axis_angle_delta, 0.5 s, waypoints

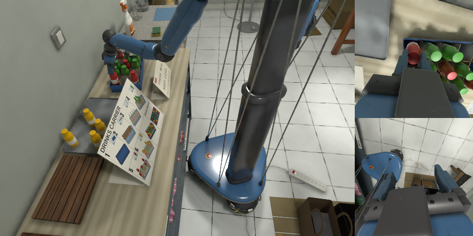R 321 -495 975, 0 0 -100, 0 -100 0, 94. L 425 649 944, 9 24 -97, 94 -34 0, 29. Base. Camera -736 491 1761, 64 -11 -76, -25 -96 -7

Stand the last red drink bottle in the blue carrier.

right position: 0.0 0.0 0.0
left position: -0.1 -0.1 -2.5; rotation: 0.69 -0.61 -0.40 0.1; gripper: 4.4
base: 0.0 0.0 0.0
